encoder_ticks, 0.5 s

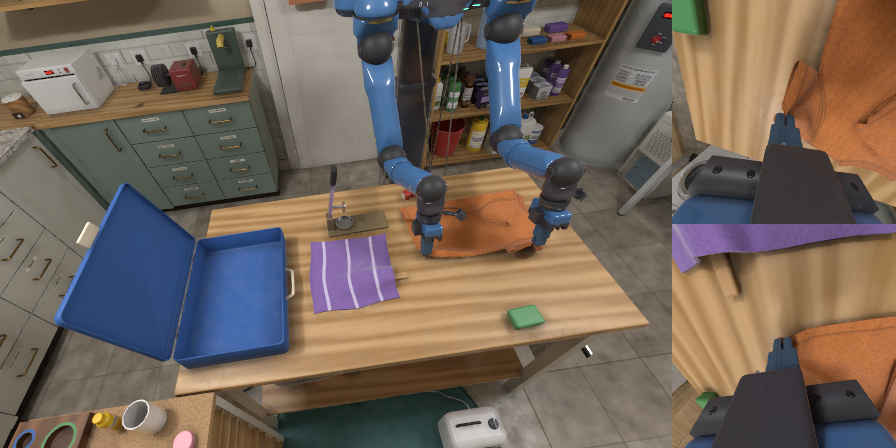R joints -5 28 90 -1 -106 95, 625 -170 34, 20 0 -98, -98 0 -20, 2. L joints -8 40 77 -2 -105 -83, 683 140 78, 21 0 -98, -98 0 -21, 2. Torso joints 636. Base. Camera 1157 -458 837, -66 2 -75, 13 99 -8
1989,2368,3069,2036,839,3130,2,1960,2503,2923,2030,853,1103,2,636,0,0,2048

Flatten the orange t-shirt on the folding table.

1981,2292,3192,2022,892,3132,0,1947,2385,3175,2014,819,1107,0,636,0,0,2048
